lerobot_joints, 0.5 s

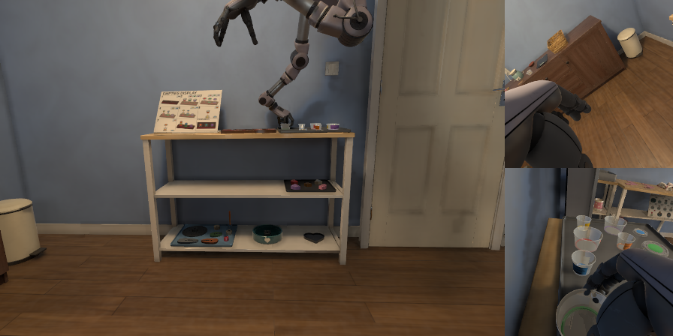R joints -4 28 49 20 -91 -162, 98 -588 836, -19 -38 -90, -89 45 -1, 58, tips 15 7 125, 24 80 126, 5 80 125, -11 40 66, -27 38 59. L joints -17 8 143 5 -89 7, 346 287 1141, 0 0 -100, -100 0 0, 96, tips 15 12 123, 26 -105 124, 5 -106 125, -16 -106 122, -40 -102 103. Torso joints 769. Base. Camera 278 1209 913, 3 -98 -20, -100 -2 -2
{"right_j1.pos": -4.2, "right_j2.pos": 27.9, "right_j3.pos": 49.2, "right_j4.pos": 19.5, "right_j5.pos": -91.3, "right_j6.pos": -161.6, "right_grip.pos": 60, "right_thumb_x.pos": 15.4, "right_thumb_y.pos": 7.0, "right_thumb_z.pos": 124.7, "right_index_x.pos": 23.5, "right_index_y.pos": 80.2, "right_index_z.pos": 125.5, "right_middle_x.pos": 5.0, "right_middle_y.pos": 79.8, "right_middle_z.pos": 125.4, "right_ring_x.pos": -11.3, "right_ring_y.pos": 39.6, "right_ring_z.pos": 66.1, "right_little_x.pos": -27.0, "right_little_y.pos": 37.6, "right_little_z.pos": 59.4, "left_j1.pos": -17.0, "left_j2.pos": 8.3, "left_j3.pos": 143.0, "left_j4.pos": 4.9, "left_j5.pos": -88.8, "left_j6.pos": 6.7, "left_grip.pos": 100, "left_thumb_x.pos": 15.0, "left_thumb_y.pos": 12.0, "left_thumb_z.pos": 123.1, "left_index_x.pos": 25.9, "left_index_y.pos": -105.4, "left_index_z.pos": 124.4, "left_middle_x.pos": 5.0, "left_middle_y.pos": -106.2, "left_middle_z.pos": 125.3, "left_ring_x.pos": -16.1, "left_ring_y.pos": -106.3, "left_ring_z.pos": 121.7, "left_little_x.pos": -39.7, "left_little_y.pos": -102.0, "left_little_z.pos": 103.2, "t1.pos": 768.9, "forward.pos": 0.0, "left.pos": 0.0, "turn_left.pos": 0.0}

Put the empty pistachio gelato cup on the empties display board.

{"right_j1.pos": -6.1, "right_j2.pos": 28.9, "right_j3.pos": 53.7, "right_j4.pos": 21.1, "right_j5.pos": -93.9, "right_j6.pos": -160.3, "right_grip.pos": 44, "right_thumb_x.pos": 15.4, "right_thumb_y.pos": 12.2, "right_thumb_z.pos": 124.6, "right_index_x.pos": 23.5, "right_index_y.pos": 77.9, "right_index_z.pos": 125.6, "right_middle_x.pos": 5.0, "right_middle_y.pos": 77.8, "right_middle_z.pos": 125.6, "right_ring_x.pos": -11.3, "right_ring_y.pos": 40.0, "right_ring_z.pos": 62.0, "right_little_x.pos": -27.1, "right_little_y.pos": 37.6, "right_little_z.pos": 55.9, "left_j1.pos": -17.0, "left_j2.pos": 8.3, "left_j3.pos": 143.0, "left_j4.pos": 4.8, "left_j5.pos": -88.7, "left_j6.pos": 6.6, "left_grip.pos": 100, "left_thumb_x.pos": 15.0, "left_thumb_y.pos": 12.0, "left_thumb_z.pos": 123.1, "left_index_x.pos": 25.9, "left_index_y.pos": -105.4, "left_index_z.pos": 124.4, "left_middle_x.pos": 5.0, "left_middle_y.pos": -106.2, "left_middle_z.pos": 125.3, "left_ring_x.pos": -16.1, "left_ring_y.pos": -106.3, "left_ring_z.pos": 121.7, "left_little_x.pos": -39.7, "left_little_y.pos": -102.0, "left_little_z.pos": 103.2, "t1.pos": 769.0, "forward.pos": 0.0, "left.pos": -0.1, "turn_left.pos": 0.0}
